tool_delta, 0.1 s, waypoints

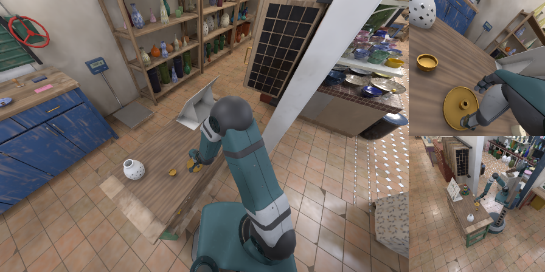R -60 773 408, 0 100 0, -51 0 86, 68, tips 15 4 125, 21 85 126, 4 89 125. Base. Head 7 52. Camera 847, 0 79 62, 100 0 0

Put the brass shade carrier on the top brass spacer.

R502502514500500500472t500516500i500488500m500486500 B500500500 E497500
